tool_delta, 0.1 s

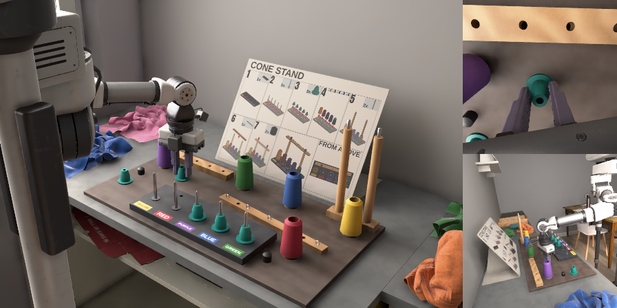R -123 652 1266, 0 100 0, 91 0 -41, 25. Base. Camera 687, 0 43 90, 100 -1 0

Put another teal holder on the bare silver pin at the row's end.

R500500498500500500495 B500500500
